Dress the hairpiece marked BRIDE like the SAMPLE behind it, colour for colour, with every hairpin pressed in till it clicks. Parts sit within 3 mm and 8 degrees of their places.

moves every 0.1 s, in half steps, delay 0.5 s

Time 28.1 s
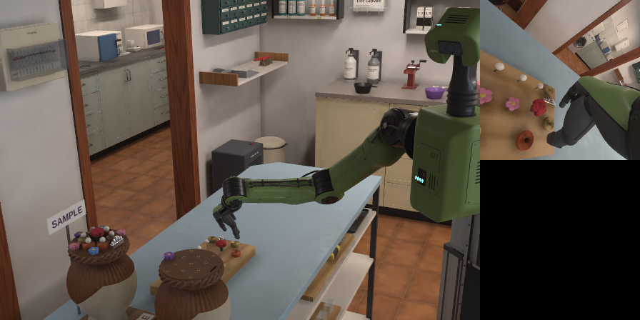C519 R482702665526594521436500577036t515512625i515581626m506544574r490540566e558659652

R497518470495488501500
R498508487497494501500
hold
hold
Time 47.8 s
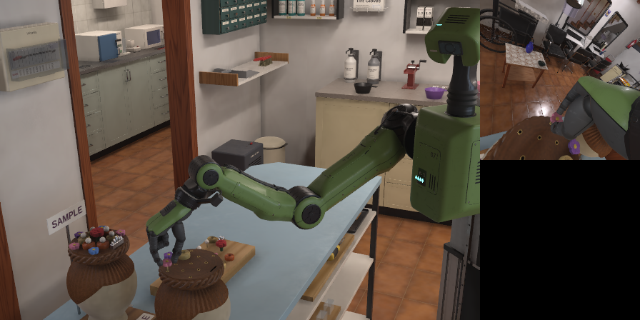C519 R451657540497600499408497461008t515529624i515561625m506545563r490543556e533643578

R500522500
R498526499
R500524500
R500524500
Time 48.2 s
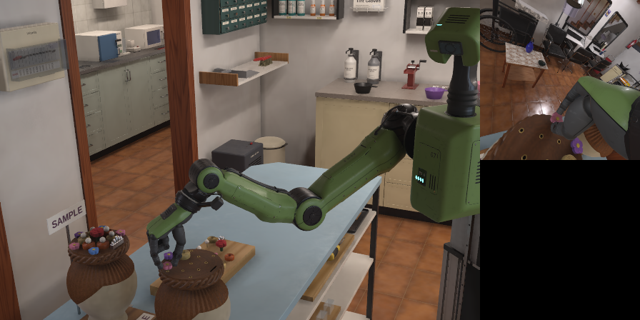C519 R451659540497600499408496461008t515530624i515561625m506545563r490543556e534644578

R500528500
R500534500
R498538499
R496504500501500498500
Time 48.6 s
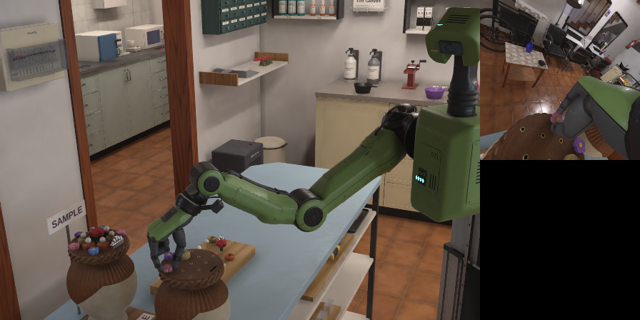C519 R451661540496600498408496461008t515530624i515561625m506545563r490543556e534645579

R496504500
hold
hold
hold
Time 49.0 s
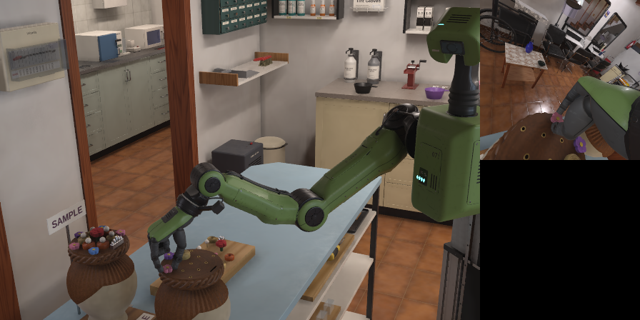C519 R451661540496600498408495461008t514530624i515562626m506545563r490543556e534645579

Rt503528489
R500506500501500498500t502519494i503481493
Rt501505499i501496499
R500508500t500499500i500501500
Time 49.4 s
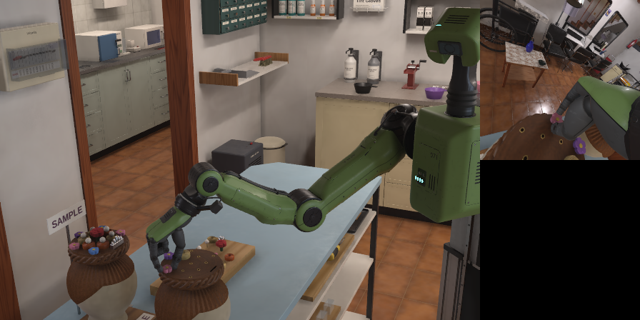C519 R451661540497600499408496461009t514529624i515561626m506545563r490543556e534645579

Rt500497500i500502500
Rt500496500i500502500
R500506500t500494500i500506499m500500501r500499501
R500500500t500484500i500515499m500498504r500498505
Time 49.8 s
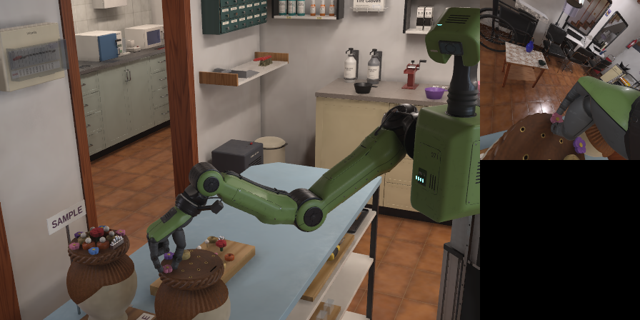C519 R451661540497600499408497461009t515529624i515561626m506545563r490543556e534644579

R500480500t500482501i499513500m500499503r500497506
R500458512500504500500t501484500i500508500m500498508r500498507
R501442545498514499500t500498500m500500506r500499505
R502448583497526498500t500504500m500500506r500500504
R499478611496538495500t500506500m500501503
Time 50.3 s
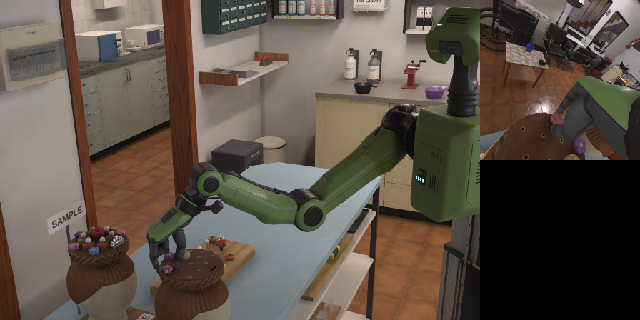C519 R451661540497600499408497461014t515526623i515567625m506545564r490543556e534644579

R494514624497544493500
R489544624499544495500t500502500m500500501
R489562619500540496500
R490576610502536497500
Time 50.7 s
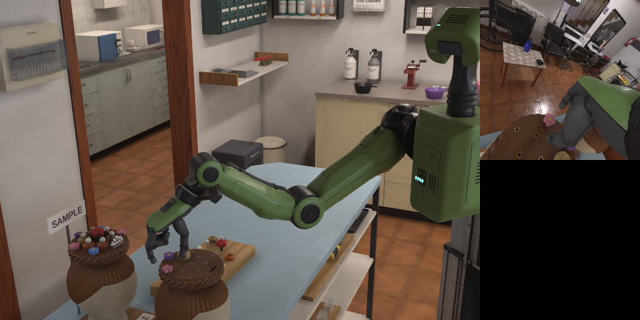C519 R451652546498600498405497468034t515511624i515578625m506543571r490540564e531643583

R489584605501534498500
R490594599503530499500
R491598593504524500500
R494602587504520500500
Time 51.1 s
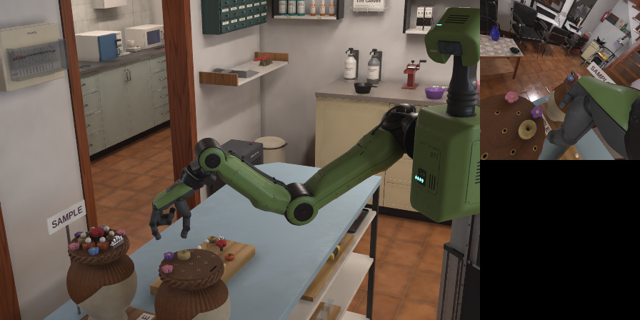C519 R450657572501600496400500498029t515516624i515578625m506544574r490540566e532649598

R497604580503516502500
R499606564503512502500
R501600549
R500578531
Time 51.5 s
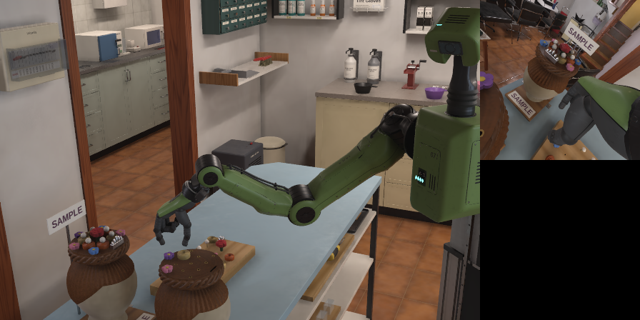C519 R448675593501600497402502522029t515516624i515578625m506543574r490540566e537656611

R501552514502498501500
R502524504
hold
hold
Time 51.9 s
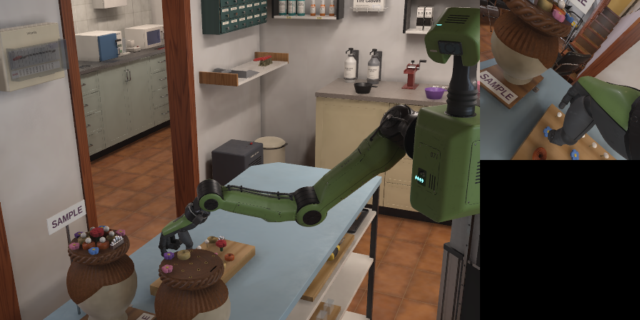C519 R447698609501600499405501532029t515516624i515578625m506543574r490540566e542661619

R500500500
R500504500t500504500i500495500
R500514500501498503500
R502524501501494505500t500504500
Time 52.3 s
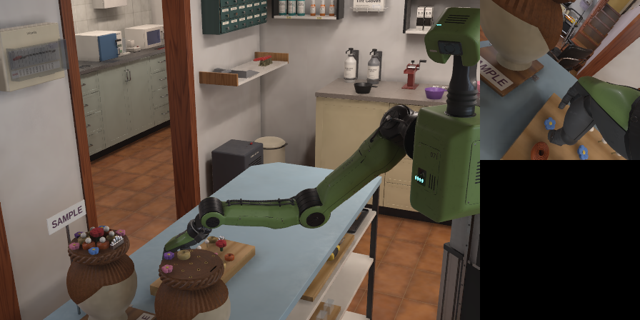C519 R447707612500600500405500531029t515516624i515578625m506543574r490540566e543662619

R502532501t500504500i500496500
R502532501501496503500i500496500
R500524500t500503500i500496500
R500516500500498500500t500503500i500496500
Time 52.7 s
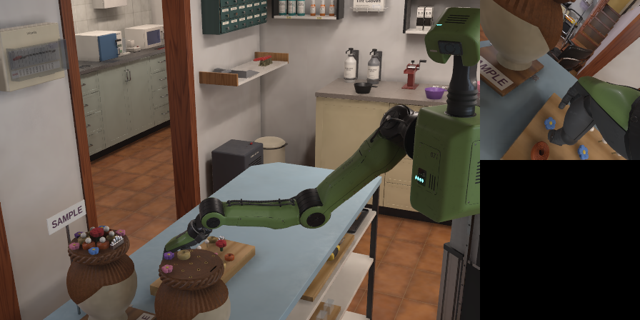C519 R447708612500600500405500531026t515518624i515575625m506543574r490540566e544662619

Rt500504500i500496500
Rt500504500i500496500
Rt500504500i499495500
Rt500505500
